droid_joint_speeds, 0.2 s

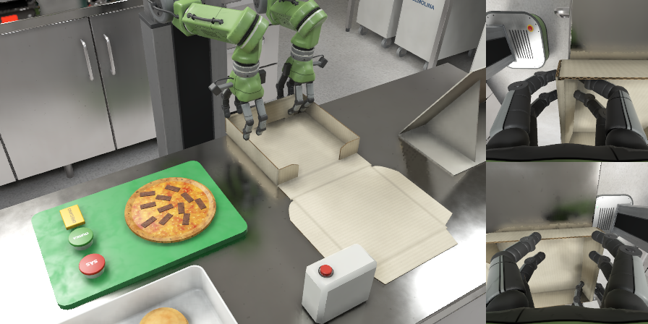R joints -9 -5 62 45 130 136 -43, 506 -127 84, -9 0 -100, -100 -1 9, 78, tips 19 -47 147, 18 46 147, -18 46 147, -18 -46 147. L joints -15 -9 28 88 55 -132 -116, 434 75 24, 0 -12 -99, 100 -1 0, 23, tips 18 21 145, 18 -19 145, -18 -18 145, -18 19 145. Torso joints 830. Base. Camera 1381 -633 780, -67 39 -63, 50 87 0

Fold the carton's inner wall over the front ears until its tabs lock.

[-0.13, -0.19, 0.00, 0.34, -0.05, 0.10, 0.71, 0.14, 0.000, -0.054, 0.001, 0.000, 0.056, 0.002, 0.000, 0.057, 0.002, 0.000, -0.056, 0.002, 0.03, 0.01, 0.00, -0.01, 0.00, 0.00, -0.01, 0.96, 0.000, -0.005, -0.002, 0.000, 0.010, -0.004, 0.000, 0.012, -0.004, 0.000, -0.014, -0.004, 0.000, 0.000, 0.000, 0.00]
